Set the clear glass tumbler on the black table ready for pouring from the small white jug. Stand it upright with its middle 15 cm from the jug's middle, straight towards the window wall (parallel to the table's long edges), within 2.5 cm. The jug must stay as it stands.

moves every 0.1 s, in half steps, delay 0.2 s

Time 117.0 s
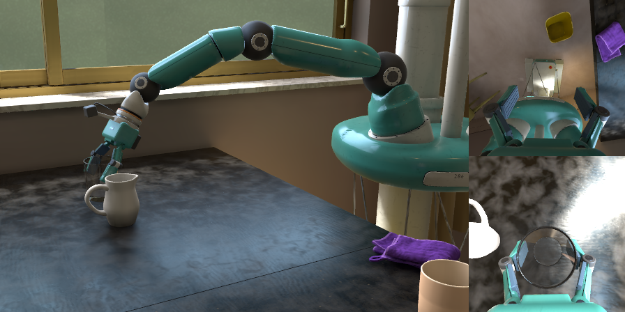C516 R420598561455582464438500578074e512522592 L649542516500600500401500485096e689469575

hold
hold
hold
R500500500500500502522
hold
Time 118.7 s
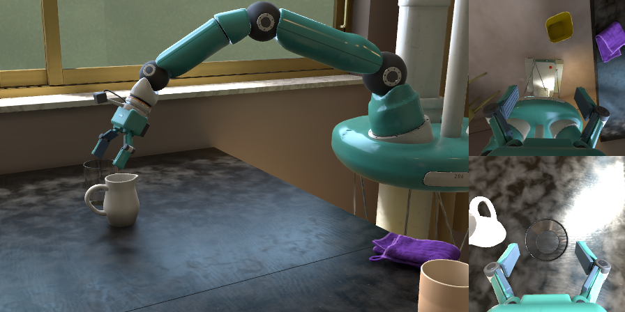C516 R428582568454581464438499578096e517505595 L649542516500600500401500485096e688469575

R524436521
R514458514
R508476506
hold
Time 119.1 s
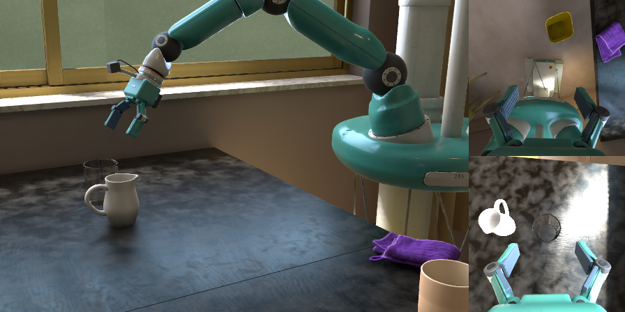C516 R433571572455582464438500578096e524493597 L649542516500600500401500485096e688469575

hold
hold
hold
hold
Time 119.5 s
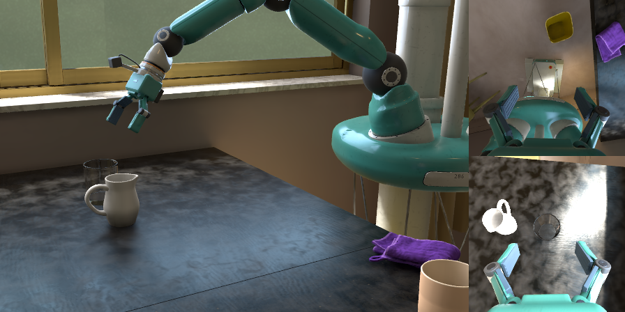C516 R433570572455582464438500578096e525493597 L649542516500600500401500485096e688469575

hold
hold
hold
hold
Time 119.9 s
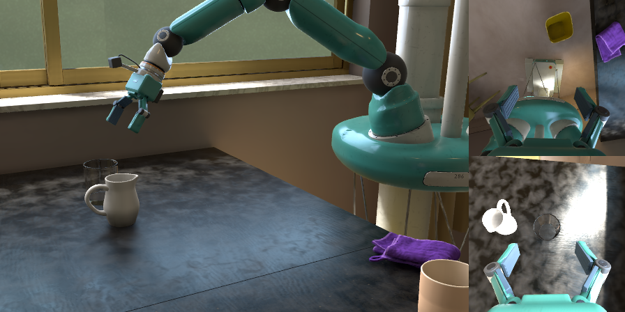C516 R433570572455582464438500578096e525493597 L649542516500600500401500485096e689469575

hold
